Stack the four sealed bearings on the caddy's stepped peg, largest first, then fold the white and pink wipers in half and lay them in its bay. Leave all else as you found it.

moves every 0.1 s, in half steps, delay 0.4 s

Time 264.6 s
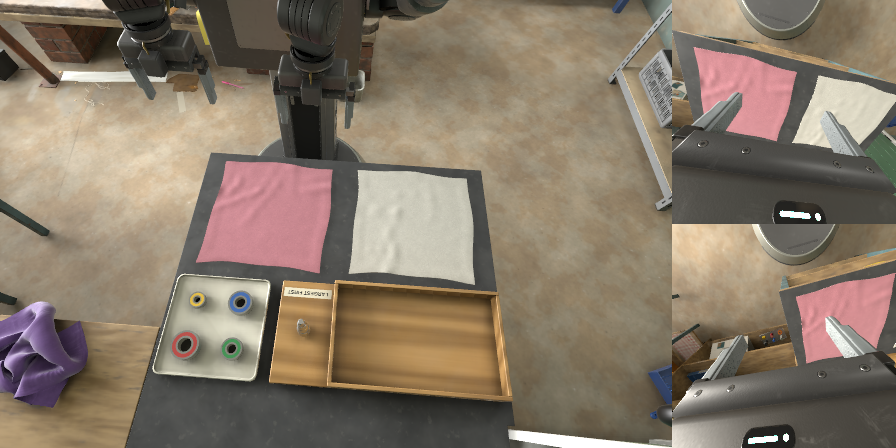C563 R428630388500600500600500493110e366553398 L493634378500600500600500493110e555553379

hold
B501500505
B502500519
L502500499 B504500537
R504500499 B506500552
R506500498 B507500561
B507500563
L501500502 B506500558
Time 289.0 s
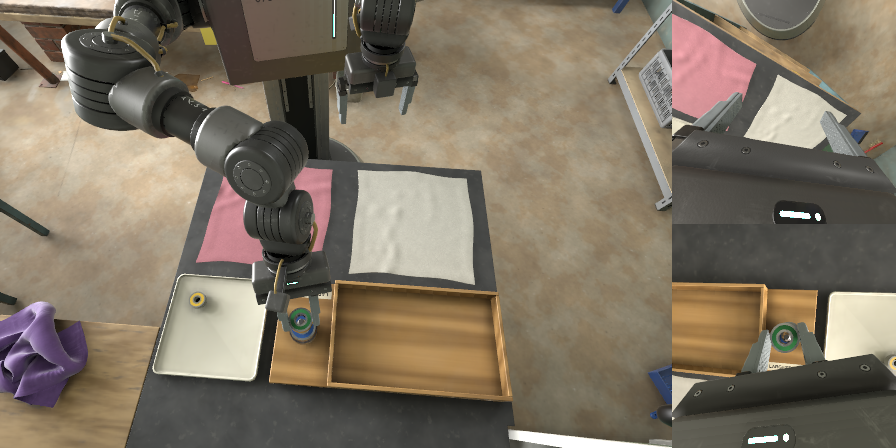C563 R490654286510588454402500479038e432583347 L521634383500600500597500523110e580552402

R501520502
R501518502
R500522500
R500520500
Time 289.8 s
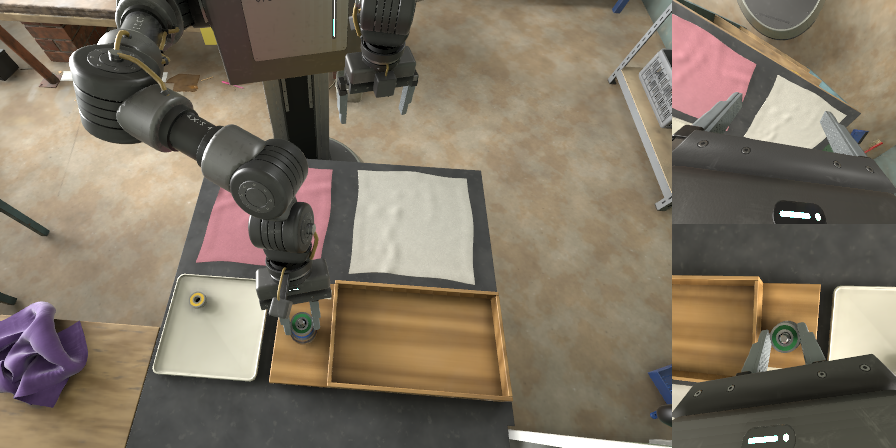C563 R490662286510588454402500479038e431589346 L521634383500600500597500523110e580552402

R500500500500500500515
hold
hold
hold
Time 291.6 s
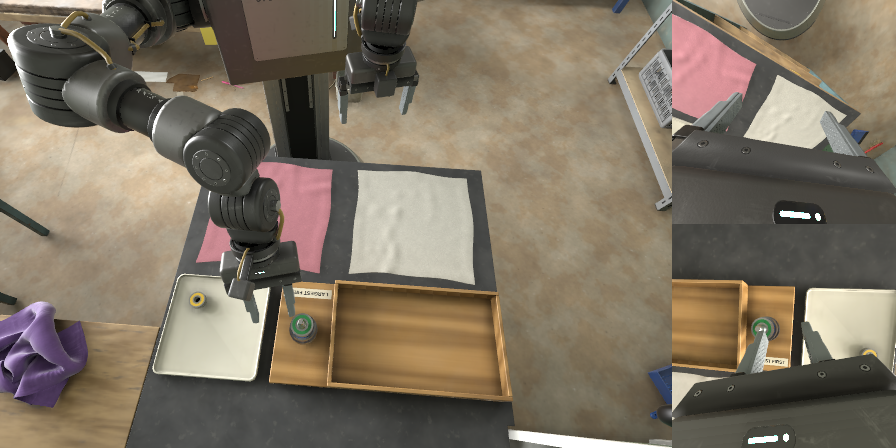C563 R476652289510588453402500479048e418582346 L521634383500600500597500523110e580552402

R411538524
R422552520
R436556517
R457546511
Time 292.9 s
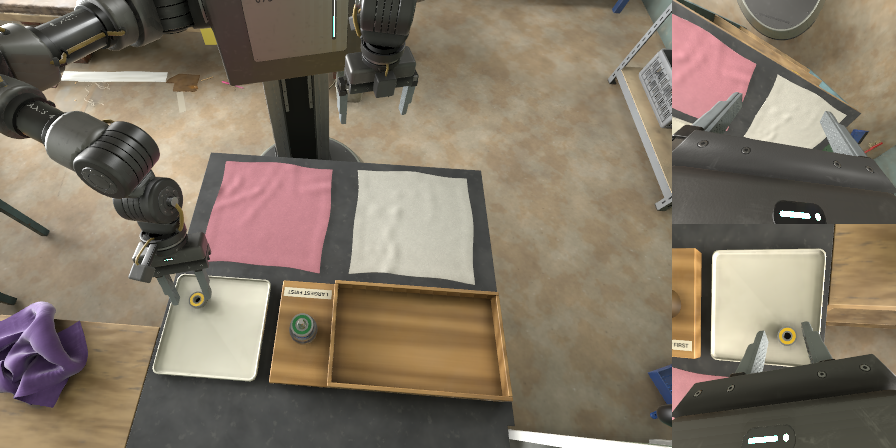C563 R437669299510588454402500479048e376591352 L521634383500600500597500523110e580553402

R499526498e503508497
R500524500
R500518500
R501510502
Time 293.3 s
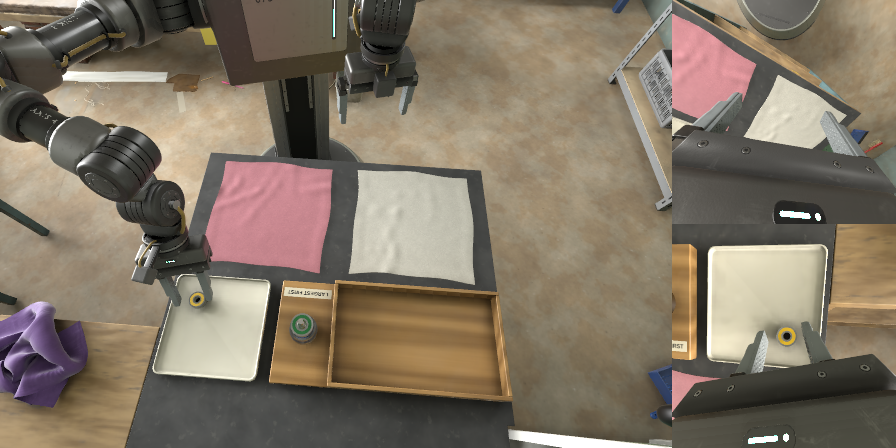C563 R437672299510588454402500479048e376593352 L521634383500600500597500523110e580553402

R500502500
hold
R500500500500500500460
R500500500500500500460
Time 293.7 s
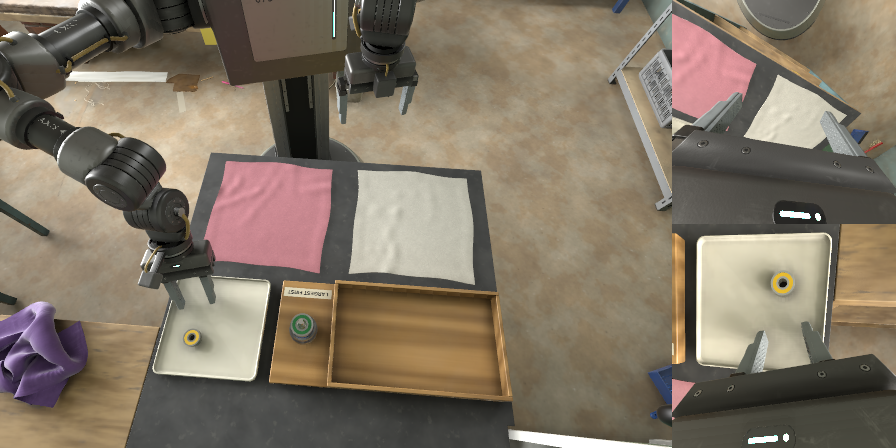C563 R437676299510588454402500479048e377595351 L521634383500600500597500523110e580553402

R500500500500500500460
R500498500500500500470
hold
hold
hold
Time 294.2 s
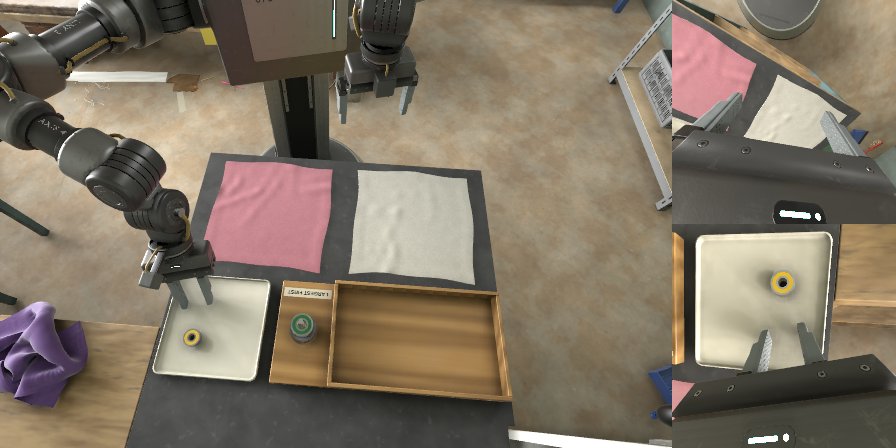C563 R437676299510588454402500479037e377595351 L521634383500600500597500523110e580553402

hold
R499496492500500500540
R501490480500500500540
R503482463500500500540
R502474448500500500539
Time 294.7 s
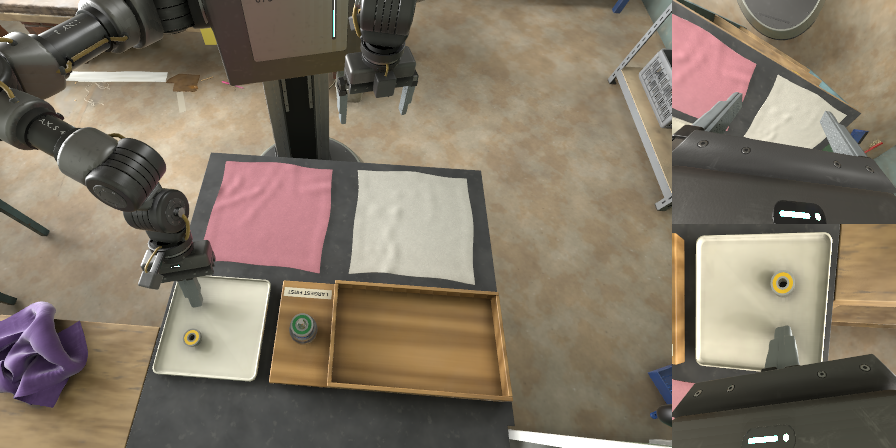C563 R437676299510588454402500479000e377595351 L521634383500600500597500523110e580553402

R501470440
R502470442
R502478454
R503486473
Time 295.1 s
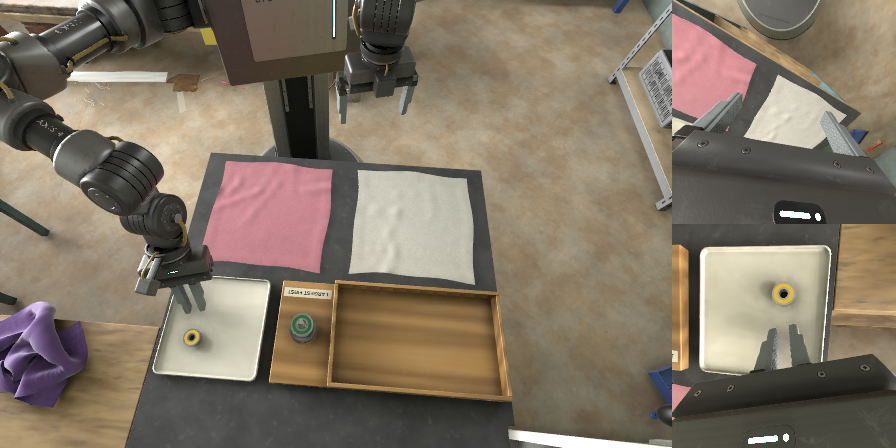C563 R438674295510588454402500479023e378594351 L521634383500600500597500523110e580553402

R500496489
R499504496
hold
hold
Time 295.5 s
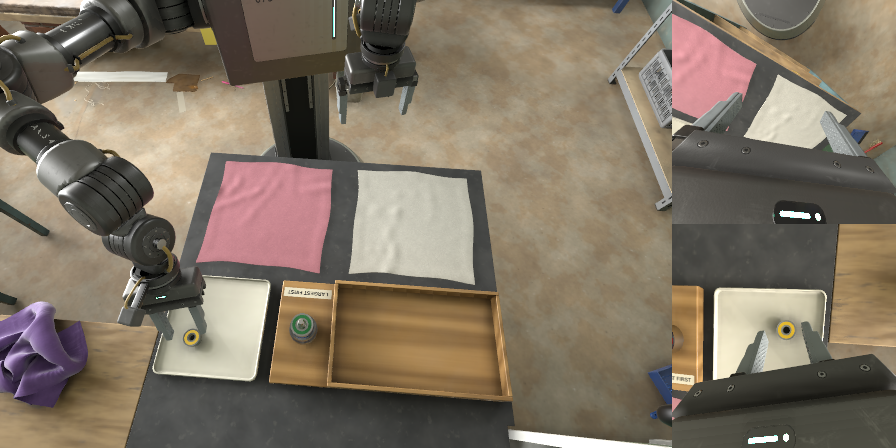C563 R438669283510589455402500479048e383593349 L521634383500600500597500523110e580552402

hold
R501500502
hold
R500506500
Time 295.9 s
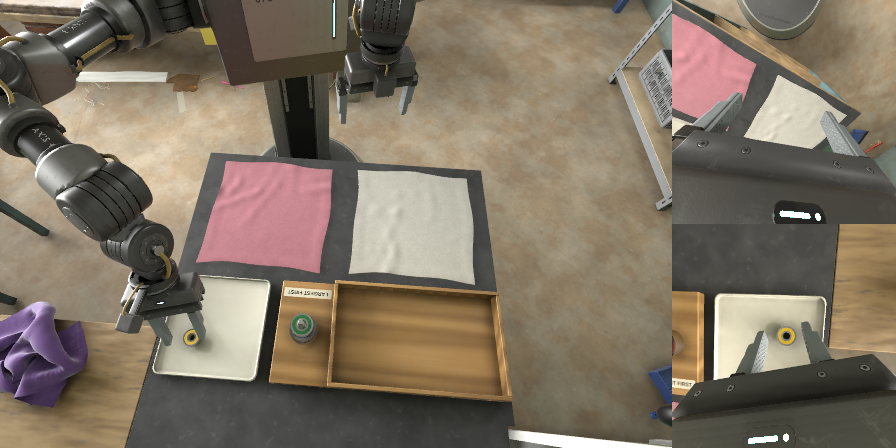C563 R438669281510588454402500479048e384593349 L521634383500600500597500523110e580553402

R502514499
R502522499
R500528500
R498528501
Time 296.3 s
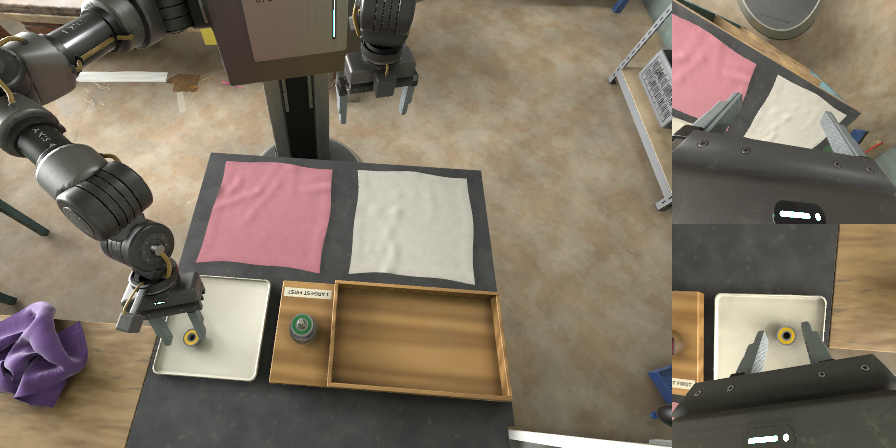C563 R438669282510588454402500479048e384593349 L521634383500600500597500523110e580553402

R500522500
R500514500
hold
hold
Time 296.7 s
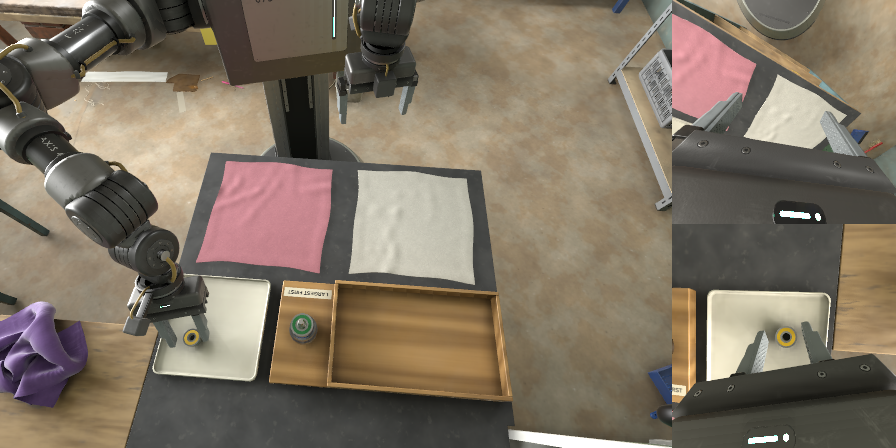C563 R438674281510588454402500479048e384596348 L521634383500600500597500523110e580553402

R501498502500500500460
R501498502500500500460
R500500500500500500460
R500500500500500500463
hold
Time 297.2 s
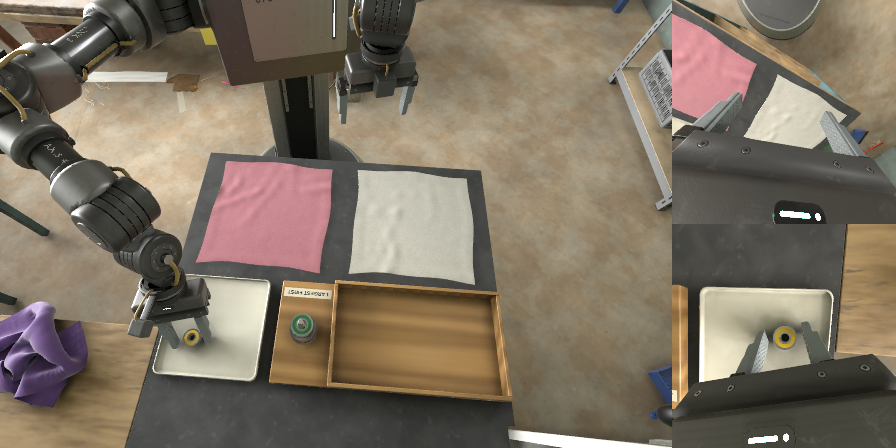C563 R438677281510588454402500479048e384598348 L521634383500600500597500523110e580553402

hold
hold
hold
R500486500
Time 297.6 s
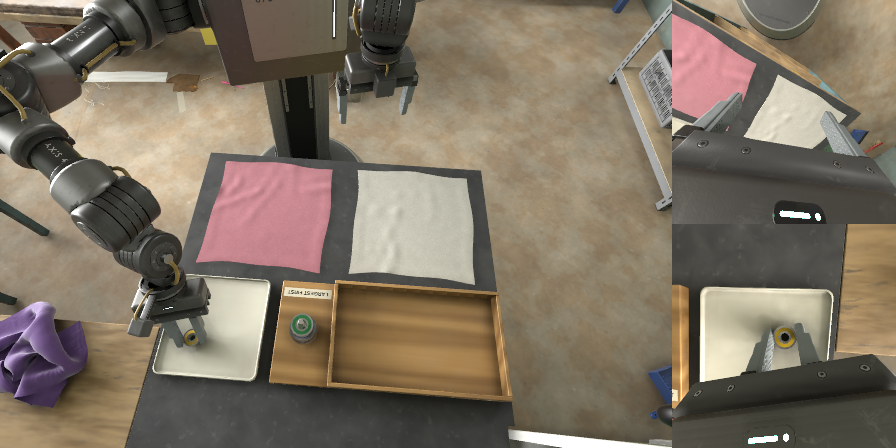C563 R438676282510588454402500479030e384598348 L521634383500600500597500523110e580553402

R500468500
R502440499e503458508
R507418502
R525410504
R546418504
R572442505
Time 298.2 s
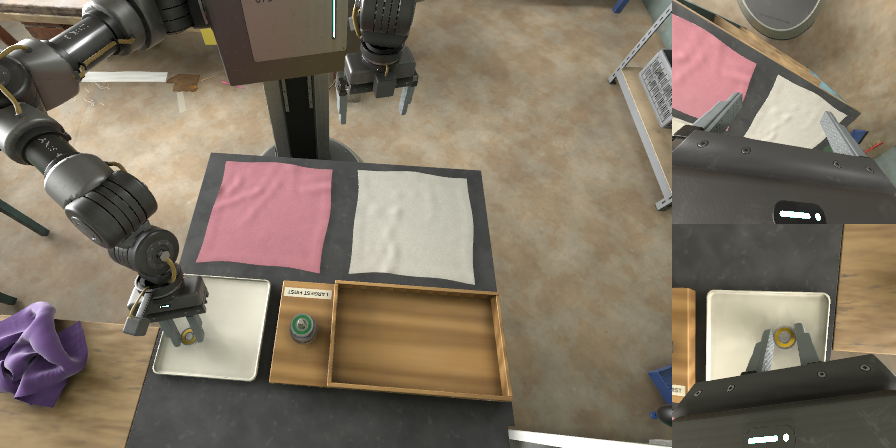C563 R438672281510588454402500479030e384596348 L521634383500600500597500523110e580553402

R589468506
R598488507
R601500508
R601504508
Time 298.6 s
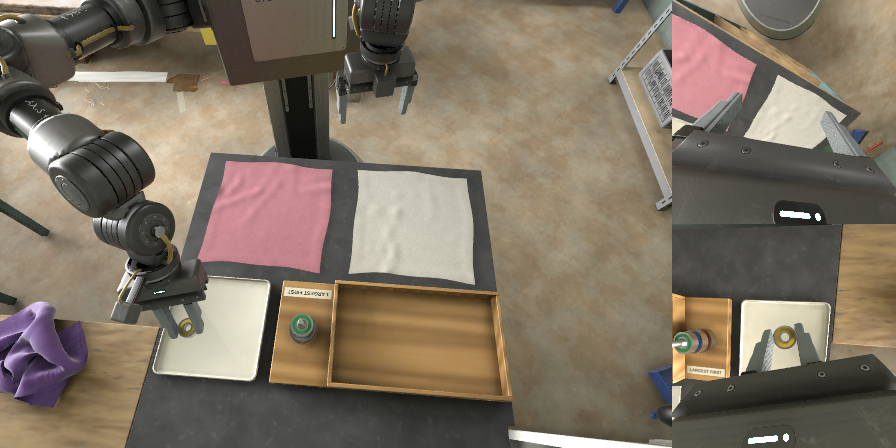C563 R445654282510588454402500479030e388585349 L521634383500600500597500523110e580552402

R599504508
R595504510
R588502508
R566500506
